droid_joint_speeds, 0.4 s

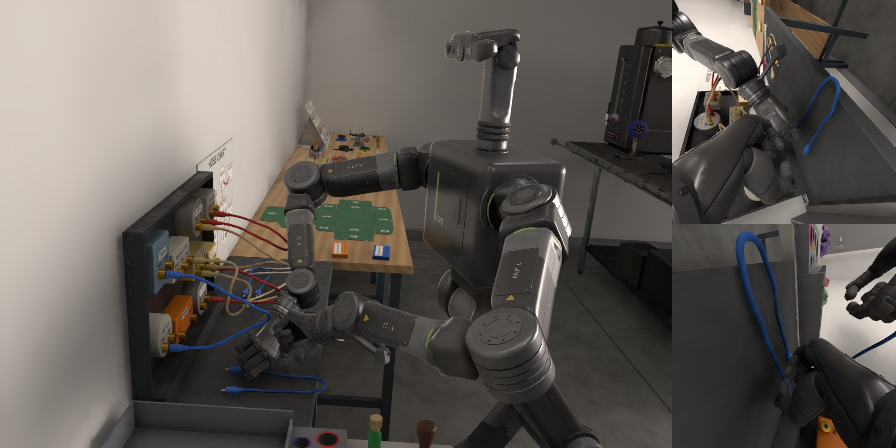R joints 79 24 -122 98 -6 -38 44, 501 -11 834, 71 -11 -70, 15 99 0, 0, tips 18 37 106, 19 56 108, 7 44 69, -10 40 61, -21 40 55. L joints 60 56 -87 121 35 -27 -26, 438 101 917, 72 -7 -70, 10 99 0, 9, tips 17 -30 106, 18 -65 107, 7 -43 74, -10 -40 66, -21 -39 60. Torso joints 348. Base. Camera 586 1120 1513, -23 -93 -29, -97 22 4

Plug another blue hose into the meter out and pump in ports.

[-0.02, 0.12, 0.02, 0.26, 0.14, -0.63, 0.15, 1.00, -0.002, -0.018, 0.011, -0.003, 0.016, 0.012, 0.000, 0.000, -0.012, 0.000, 0.002, -0.008, -0.002, 0.003, -0.009, -0.06, -0.25, 0.07, -0.20, -0.10, -0.09, 0.09, 0.90, 0.000, 0.000, 0.000, 0.000, 0.000, 0.000, 0.000, 0.000, 0.000, 0.000, 0.000, 0.000, 0.000, 0.000, 0.000, 0.000, 0.000, 0.000, 0.000]
